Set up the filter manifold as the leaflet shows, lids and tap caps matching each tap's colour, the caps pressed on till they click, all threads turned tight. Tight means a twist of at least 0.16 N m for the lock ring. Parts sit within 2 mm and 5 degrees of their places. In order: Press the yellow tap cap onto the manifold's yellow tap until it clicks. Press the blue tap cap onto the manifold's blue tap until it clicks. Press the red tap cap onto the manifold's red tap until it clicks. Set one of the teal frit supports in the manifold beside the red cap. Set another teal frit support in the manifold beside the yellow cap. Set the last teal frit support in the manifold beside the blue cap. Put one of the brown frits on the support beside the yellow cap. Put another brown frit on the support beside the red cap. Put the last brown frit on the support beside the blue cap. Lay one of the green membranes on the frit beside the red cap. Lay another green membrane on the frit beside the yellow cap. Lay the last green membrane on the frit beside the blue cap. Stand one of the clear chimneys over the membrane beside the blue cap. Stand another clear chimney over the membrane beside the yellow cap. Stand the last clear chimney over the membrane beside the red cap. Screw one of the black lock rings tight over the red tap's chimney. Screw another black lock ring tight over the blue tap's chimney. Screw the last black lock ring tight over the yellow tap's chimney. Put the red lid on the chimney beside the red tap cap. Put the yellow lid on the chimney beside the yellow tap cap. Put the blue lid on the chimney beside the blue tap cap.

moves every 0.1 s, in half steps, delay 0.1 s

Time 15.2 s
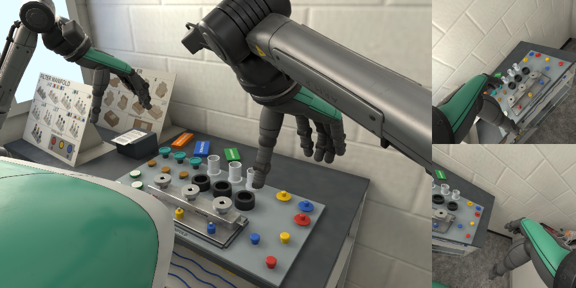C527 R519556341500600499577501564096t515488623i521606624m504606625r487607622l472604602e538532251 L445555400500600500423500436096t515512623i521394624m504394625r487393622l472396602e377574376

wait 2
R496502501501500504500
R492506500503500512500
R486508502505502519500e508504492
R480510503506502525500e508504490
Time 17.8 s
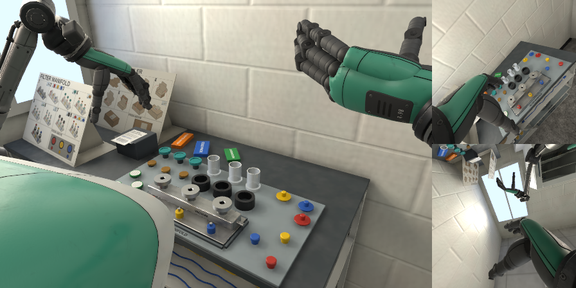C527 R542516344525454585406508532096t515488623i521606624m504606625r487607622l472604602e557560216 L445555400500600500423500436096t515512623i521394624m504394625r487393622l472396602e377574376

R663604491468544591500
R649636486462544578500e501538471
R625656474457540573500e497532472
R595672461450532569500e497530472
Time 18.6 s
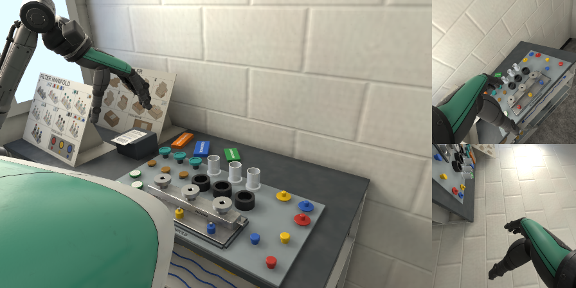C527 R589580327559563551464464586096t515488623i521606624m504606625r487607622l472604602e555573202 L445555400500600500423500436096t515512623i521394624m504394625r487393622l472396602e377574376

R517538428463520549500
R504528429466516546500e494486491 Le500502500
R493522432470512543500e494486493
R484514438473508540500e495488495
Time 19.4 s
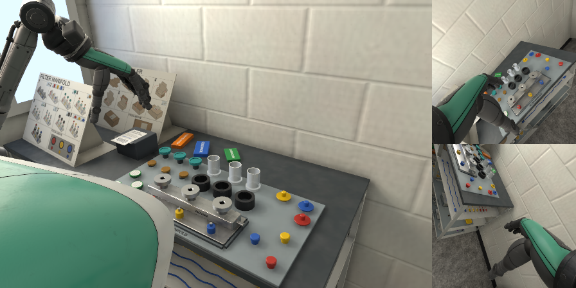C527 R585591299513599508493493600096t515488623i521606624m504606625r487607622l472604602e553571197 L445556400500600500423500436096t515512623i521394624m504394625r487393622l472396602e377574376

R484496471490500517500
R488496478491500515500
R492496485
R496498493497500503500
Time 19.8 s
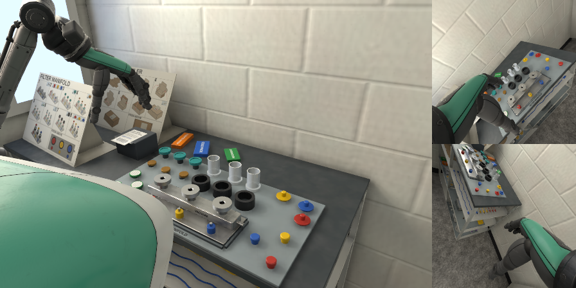C527 R581590292501600501493499600096t515488623i521606624m504606625r487607622l472604602e552570196 L445555400500600500423500436096t515512623i521394624m504394625r487393622l472396602e377574376

hold
hold
L515506500500506500500
L531514500500512500500
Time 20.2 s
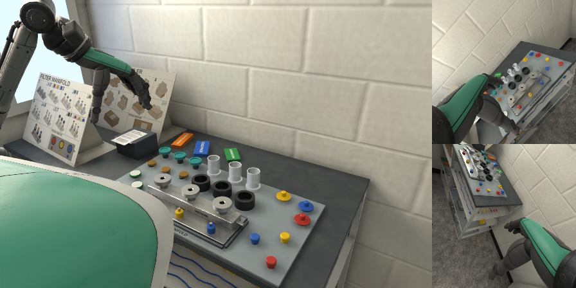C527 R581590292500600500493500600096t515488623i521606624m504606625r487607622l472604602e552570196 L445556400501600500423500436096t515512623i521394624m504394625r487393622l472396602e377574376

L552524503500520500500
L570532507500526500500
L583538508500530500500
L588540506500534500500
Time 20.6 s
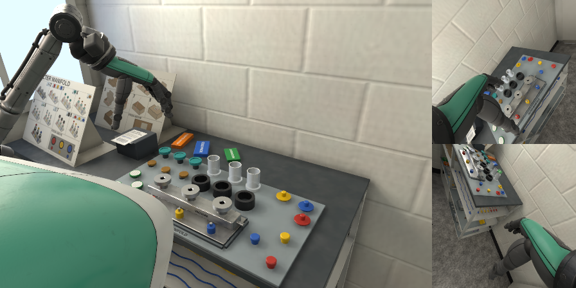C527 R581590292500600500493500600096t515488623i521606624m504606625r487607622l472604602e552570196 L458561401500600500414500450096t515512623i521394624m504394625r487393622l472396602e379573378

L590542506500534498500
L592542505500534498500
L593542507500534498500
L591542508500534498500
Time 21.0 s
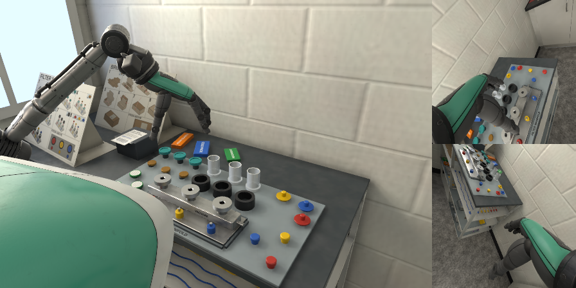C527 R581590292500600500493500600096t515488623i521606624m504606625r487607622l472604602e552570196 L477570402499600500404499473096t515512623i521394624m504394625r487393622l472396602e386570381

L582538506500532498500e550482516
L571532504500528498500
L552522503501520498500
L532514502501512498500
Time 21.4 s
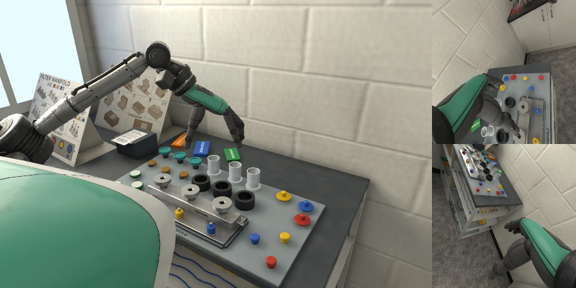C527 R581590292500600500493500600096t515488623i521606624m504606625r487607622l472604602e552570196 L494578403500600499400499495096t515512623i521394624m504394625r487393622l472396602e397567385

L515506500
hold
L500500500500500500500
hold
hold
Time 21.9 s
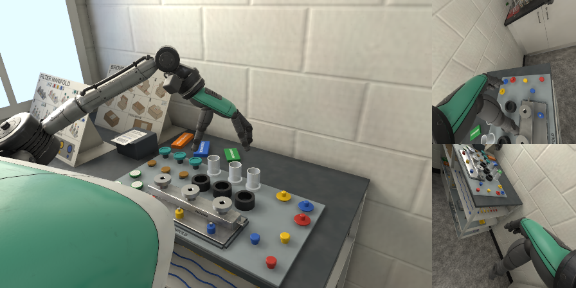C527 R581590292500600500493500600096t515488623i521606624m504606625r487607622l472604602e552570196 L497579404500600500400500498096t515512623i521394624m504394625r487393622l472396602e400566386

B502507504
B504518511
B507532519
B509544526
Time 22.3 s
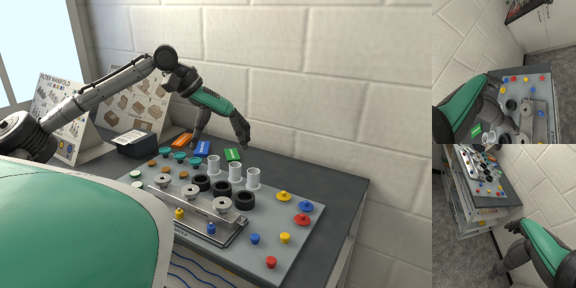C527 R580591295500600501492500600096t515488623i521606624m504606625r487607622l472604602e552570201 L494578406500600501400500497096t515512623i521394624m504394625r487393622l472396602e397566388

R490496512 L490504512 B511553531
B512559534
B512562536
B512562537
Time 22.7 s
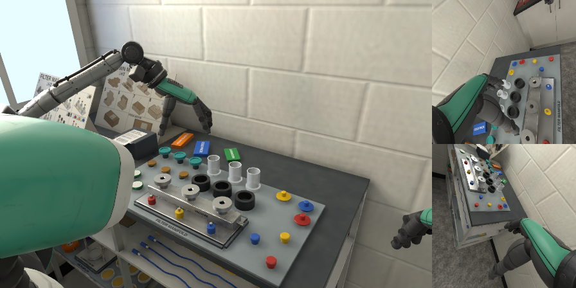C527 R565590328500600500483500599096t515488623i521606624m504606625r487607622l472604602e546570230 L470579431500600500401500488096t515512623i521394624m504394625r487393622l472396602e376566403

B511558535
B510553532
B509544527
B507533520
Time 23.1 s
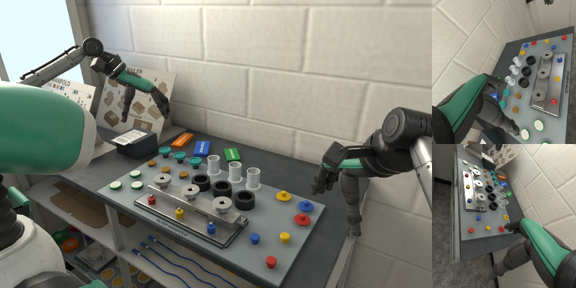C527 R545590363501600499473501596096t515488623i521606624m504606625r487607622l472604602e537570263 L440579455500600500402500478096t515512623i521394624m504394625r487393622l472396602e349566417

B504521512
R508502492502500502500
hold
hold
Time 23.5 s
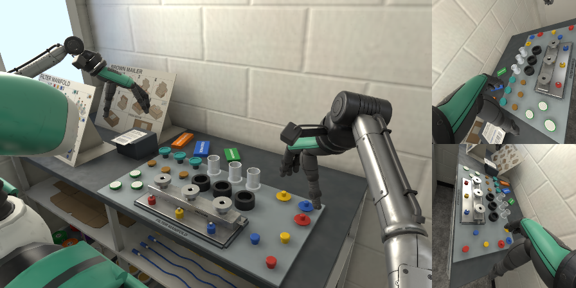C527 R536590376501600500469501595096t515488623i521606624m504606625r487607622l472604602e532570276 L427579464501600500403501474096t515512623i521394624m504394625r487393622l472396602e338566422

hold
hold
hold
R498498500
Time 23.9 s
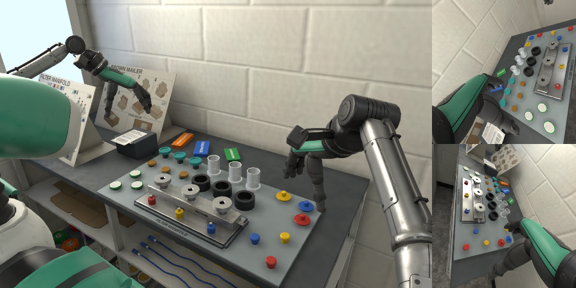C527 R537590375500600500469500595096t515488623i521606624m504606625r487607622l472604602e532570275 L428579463500600500403500474096t515512623i521394624m504394625r487393622l472396602e339566422

hold
hold
hold
E497500
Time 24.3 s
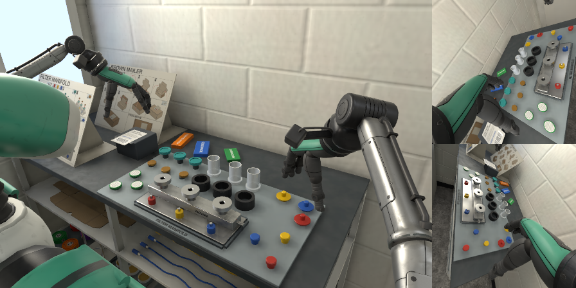C527 R537590375500600500469500595096t515488623i521606624m504606625r487607622l472604602e532570275 L428579463500600500403500474096t515512623i521394624m504394625r487393622l472396602e339566422

E479503
E448508
E417513
E398516
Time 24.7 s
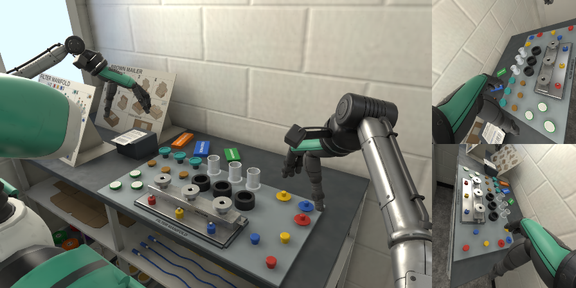C527 R537590375500600500469500595096t515488623i521606624m504606625r487607622l472604602e532570275 L428579463500600500403500474096t515512623i521394624m504394625r487393622l472396602e339566422

E399515
E422512
hold
hold
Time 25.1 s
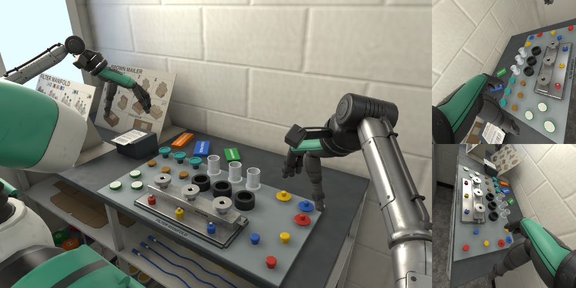C527 R537590375500600500469500595096t515488623i521606624m504606625r487607622l472604602e532570275 L428579463500600500403500474096t515512623i521394624m504394625r487393622l472396602e339566422

hold
hold
hold
hold
hold
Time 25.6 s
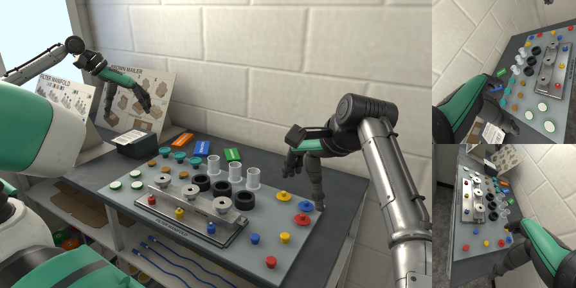C527 R537590375500600500469500595096t515488623i521606624m504606625r487607622l472604602e532570275 L428579463500600500403500474096t515512623i521394624m504394625r487393622l472396602e339566422

hold
Ri501500500r500494501l500499501
Ri502500500m501500500r500467498l502482507
Rm502500500r502438474l505451500
Ri502500500r502444453l507437474
Rr503468451l505456454
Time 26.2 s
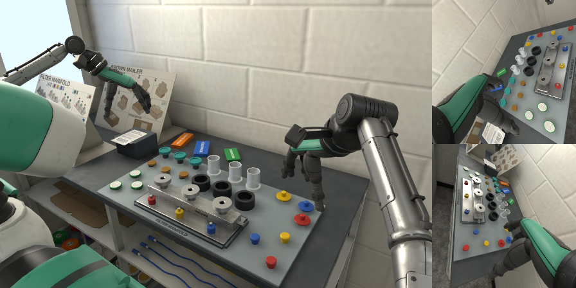C527 R537590375500600500469500595096t515488623i523605624m505606625r486571618l474583609e532570275 L428579463500600500403500474096t515512623i521394624m504394625r487393622l472396602e339566422

Rr502493471l503483458
Rr500499491l500499480
Rr500500498l501500496
R498508504t500505501i500492501m500495500r500501496l501501498
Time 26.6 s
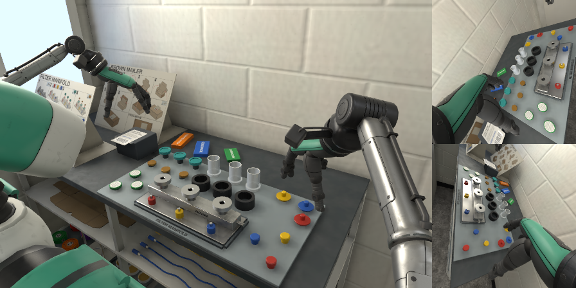C527 R537590375500600500469500595096t515488623i524605624m506606625r490540570l478538562e532570275 L428579463500600500403500474096t515512623i521394624m504394625r487393622l472396602e339566422

R497524514t500510501i500486501m500489500
R495546527500502500500t500511501i500486501m500488500
R495568536t500513500i500489500m500488500r500500499l500500499
R493586542500504500500t500512500i500489500m500488500
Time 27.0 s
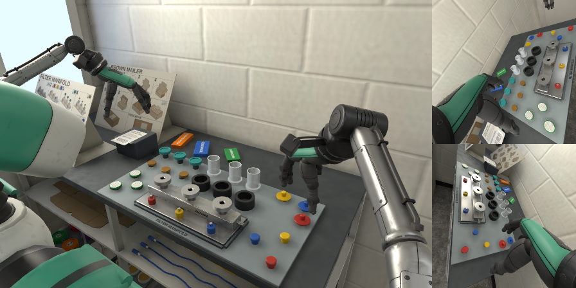C527 R536597379500600500470500595080t515498624i524591626m506595625r490541566l479539560e533571277 L428579463500600500403500474096t515512623i521394624m504394625r487393622l472396602e339566422

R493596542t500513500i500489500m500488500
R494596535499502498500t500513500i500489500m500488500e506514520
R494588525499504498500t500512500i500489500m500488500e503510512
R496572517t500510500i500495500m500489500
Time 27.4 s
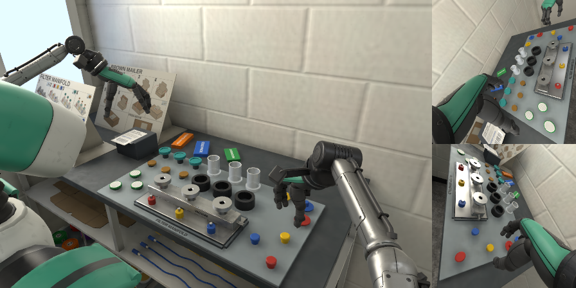C527 R535617387500600499472501596050t515514624i524578626m506580625r490540566l479539560e534575281 L428579463500600500403500474096t515512623i521394624m504394625r487393622l472396602e339566422

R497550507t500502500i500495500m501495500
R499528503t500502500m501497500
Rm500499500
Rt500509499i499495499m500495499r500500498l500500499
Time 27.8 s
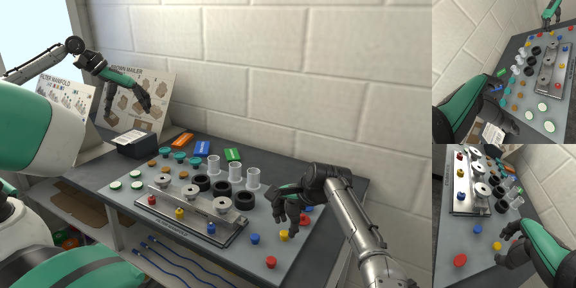C527 R534627389500600499473501596038t515519624i524572626m507573625r490540566l479539560e535577283 L428579463500600500403500474096t515512623i521394624m504394625r487393622l472396602e339566422

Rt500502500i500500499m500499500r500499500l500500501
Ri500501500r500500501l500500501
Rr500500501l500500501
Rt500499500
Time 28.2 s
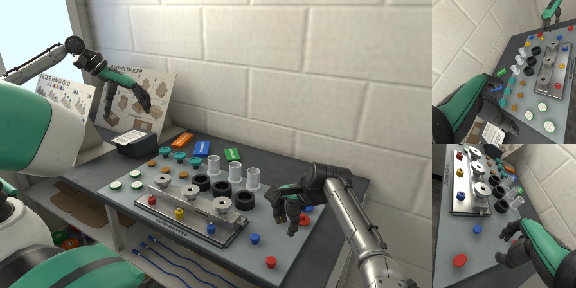C527 R534627389500600499473501596033t515523624i524571625m507571625r490540566l479539560e535577283 L428579463500600500403500474096t515512623i521394624m504394625r487393622l472396602e339566422

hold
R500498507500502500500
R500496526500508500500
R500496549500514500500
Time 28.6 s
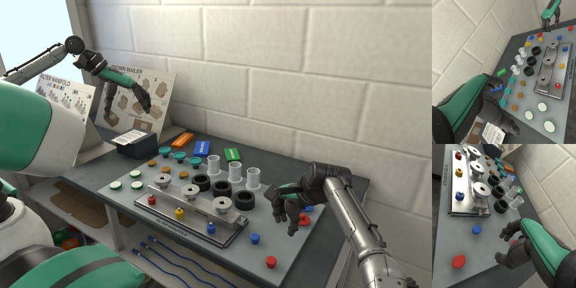C527 R534627390500600499474501597034t515522624i524571625m507571625r490540566l479539560e535577283 L428579463500600500403500474096t515512623i521394624m504394625r487393622l472396602e339566422

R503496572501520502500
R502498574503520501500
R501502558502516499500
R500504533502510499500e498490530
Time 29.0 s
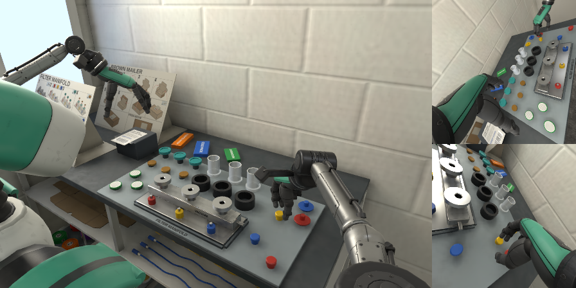C527 R535626404500600500487500599034t515522624i524571625m507571625r490540566l479539560e535575295 L428579463500600500403500474096t515512623i521394624m504394625r487393622l472396602e339566422

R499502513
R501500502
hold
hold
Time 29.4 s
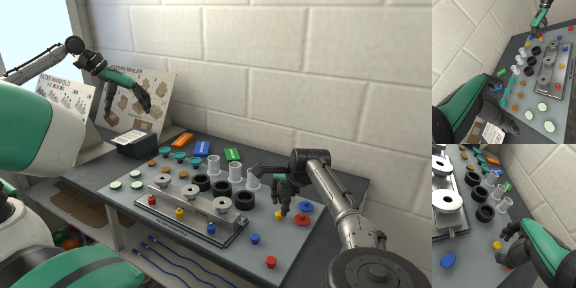C527 R535627407500600500490500600034t515522624i524571625m507571625r490540566l479539560e535574299 L428579463500600500403500474096t515512623i521394624m504394625r487393622l472396602e339566422

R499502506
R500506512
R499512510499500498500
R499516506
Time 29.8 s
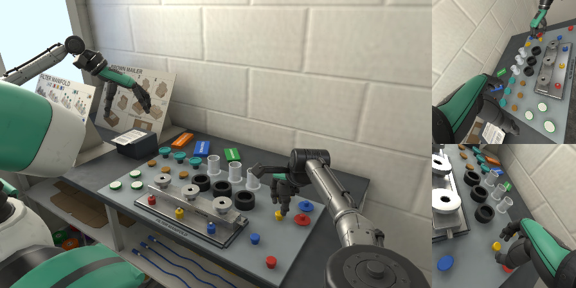C527 R535628409500600500490500600034t515522624i524571626m507571625r490540566l479539560e535574300 L428579463500600500403500474096t515512623i521394624m504394625r487393622l472396602e339566422

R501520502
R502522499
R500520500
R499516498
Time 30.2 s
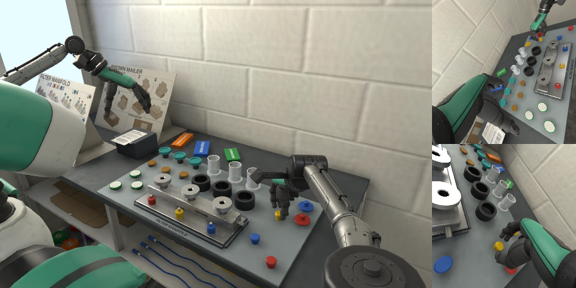C527 R535632409501600500490500600034t515522624i524571626m507571625r490540566l479539560e535576301 L428579463500600500403500474096t515512623i521394624m504394625r487393622l472396602e339566422

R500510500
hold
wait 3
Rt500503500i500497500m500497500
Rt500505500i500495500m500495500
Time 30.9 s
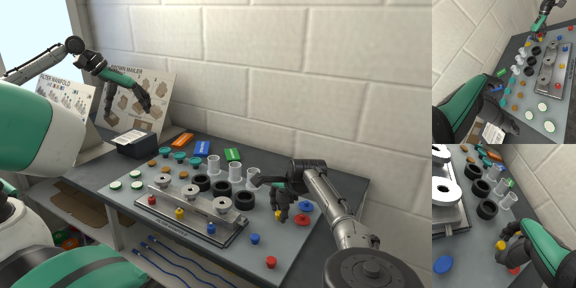C527 R535634409501600500490500600034t515522624i524571626m507571625r490540566l479539560e535577301 L428579463500600500403500474096t515512623i521394624m504394625r487393622l472396602e339566422

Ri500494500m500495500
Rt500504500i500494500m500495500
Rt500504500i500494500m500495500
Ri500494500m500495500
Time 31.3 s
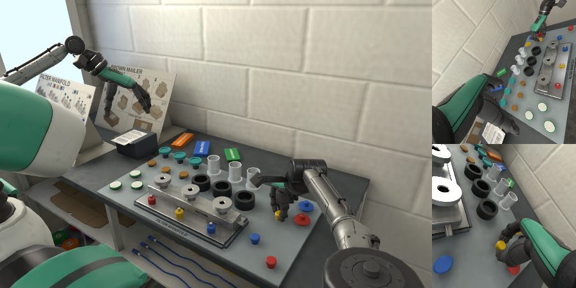C527 R535634409501600500490500600022t515528624i524564626m507565625r490540566l479539560e535577301 L428579463500600500403500474096t515512623i521394624m504394625r487393622l472396602e339566422

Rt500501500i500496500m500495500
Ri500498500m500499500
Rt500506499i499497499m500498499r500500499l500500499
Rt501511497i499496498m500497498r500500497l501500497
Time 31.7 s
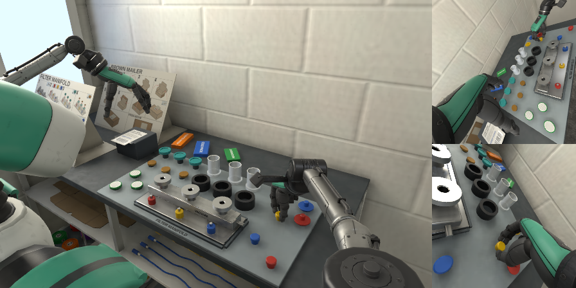C527 R535634409501600500490500600019t515527625i524561626m507562626r490540566l479539560e535577301 L428579463500600500403500474096t515512623i521394624m504394625r487393622l472396602e339566422

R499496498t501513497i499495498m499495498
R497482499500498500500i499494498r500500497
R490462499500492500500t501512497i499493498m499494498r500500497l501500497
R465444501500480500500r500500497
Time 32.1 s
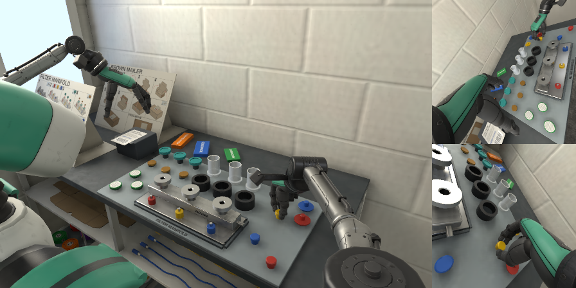C527 R535632409501600500489500599017t515530624i524561626m506562625r490540563l479539557e535576301 L428579463500600500403500474096t515512623i521394624m504394625r487393622l472396602e339566422

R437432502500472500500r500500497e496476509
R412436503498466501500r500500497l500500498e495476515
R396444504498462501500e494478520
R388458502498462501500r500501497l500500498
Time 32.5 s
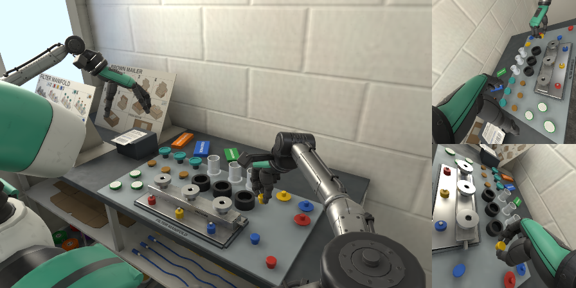C527 R523620409501600500471500596017t515529624i524561625m506561625r491540560l479539555e534572303 L428579463500600500403500474096t515512623i521394624m504394625r487393622l472396602e339566422

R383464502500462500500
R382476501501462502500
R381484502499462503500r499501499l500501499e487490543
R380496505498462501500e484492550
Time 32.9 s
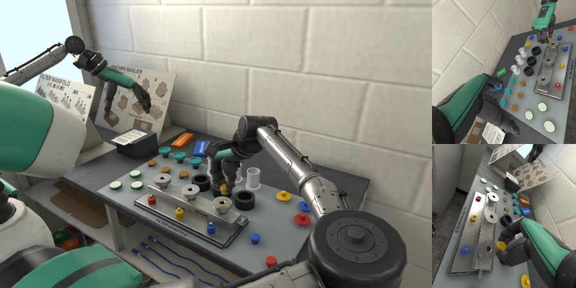C527 R495612410500600500443500582017t515529624i524561625m506561625r491541557l479539553e533570309 L428579463500600500403500474096t515512623i521394624m504394625r487393622l472396602e339566422

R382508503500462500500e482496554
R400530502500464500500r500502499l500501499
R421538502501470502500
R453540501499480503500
